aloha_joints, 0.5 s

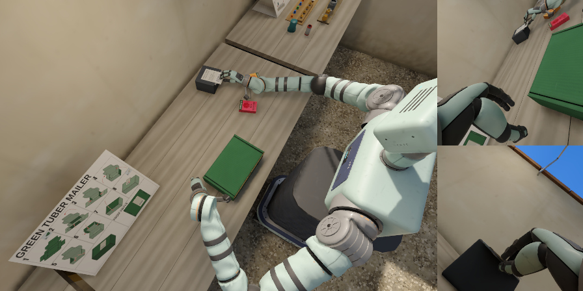R joints 48 39 -44 57 -93 -26 164, 734 -260 78, 84 16 -52, 51 10 86, 3, tips 13 31 106, 18 46 106, 3 46 107. L joints 32 68 -14 112 95 -82 30, 493 302 143, 0 0 -100, -86 50 0, 39, tips 13 -14 105, 18 -65 105, 4 -66 106. Torso joints 243. Base. Camera 320 385 937, 24 -32 -92, -85 -52 -4
[0.555, 1.188, -0.245, 1.959, 1.663, -1.437, 0.524, 0.49, 0.013, -0.014, 0.105, 0.018, -0.065, 0.105, 0.004, -0.066, 0.106, 0.839, 0.673, -0.766, 0.998, -1.618, -0.445, 2.858, 0.03, 0.013, 0.031, 0.106, 0.018, 0.046, 0.106, 0.003, 0.046, 0.107, 0.243, 0.000, 0.000, 0.000]

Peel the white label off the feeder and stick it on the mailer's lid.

[0.557, 1.187, -0.247, 1.957, 1.663, -1.439, 0.524, 0.49, 0.013, -0.013, 0.105, 0.018, -0.066, 0.106, 0.004, -0.066, 0.106, 0.843, 0.672, -0.770, 0.991, -1.621, -0.446, 2.866, 0.00, 0.015, 0.052, 0.096, 0.017, 0.032, 0.099, 0.004, 0.036, 0.101, 0.243, 0.000, 0.000, 0.000]
